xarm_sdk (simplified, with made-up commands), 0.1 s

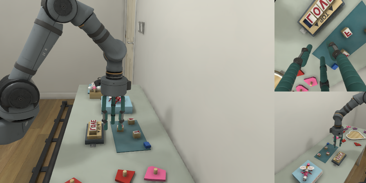R 471 20 88, -1 -1 -100, 6 100 -1, 50. Camera 419 -780 508, 17 93 -32, 99 -16 5
arm.set_servo_cartesian([471.1, 19.7, 88.2, -179.6, -0.6, 176.7])
arm.set_gripper_position(330)

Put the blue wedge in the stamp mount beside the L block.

arm.set_servo_cartesian([487.0, 14.2, 87.4, -179.8, -0.1, 159.2])
